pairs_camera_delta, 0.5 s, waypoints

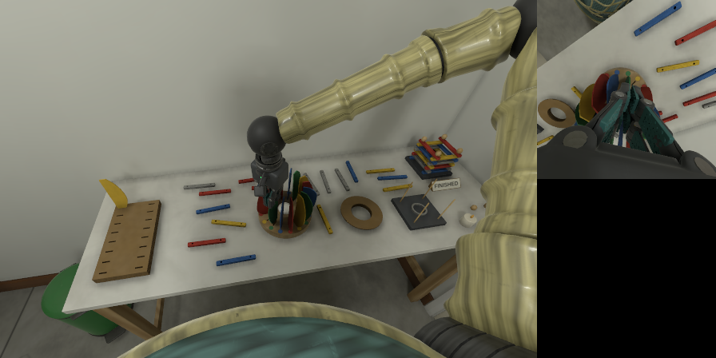R 10 54 703, 6 63 77, -82 -42 40, 2. Base. Camera 728, 0 -69 -73

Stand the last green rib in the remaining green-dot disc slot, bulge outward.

position x=+0 y=+11 z=+11 grip=-2
